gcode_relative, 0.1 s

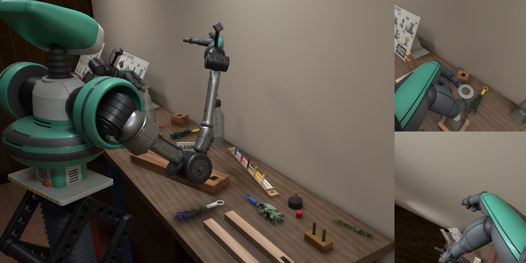R 518 -147 487, 18 97 15, 98 -18 -1, 96, tips 15 -12 123, 21 106 124, 4 106 125, -13 107 122, -28 104 102. L 541 181 253, 41 -58 -70, -84 -54 -5, 10, tips 16 -29 124, 15 -63 125, 7 -45 66, -10 -42 58, -21 -41 53. Base. Camera -631 -1034 724, 72 58 -38, 61 -79 -4

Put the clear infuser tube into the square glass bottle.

T2 G91 G1 X0.4 Y0.1 Z-8.9 A0.0 B0.0 C0.0 S0.0
T2 M100 (thumb) 0.2 -0.9 -0.1
T2 M100 (middle) 0.0 1.1 0.7
T2 M100 (ring) 0.1 0.0 1.0
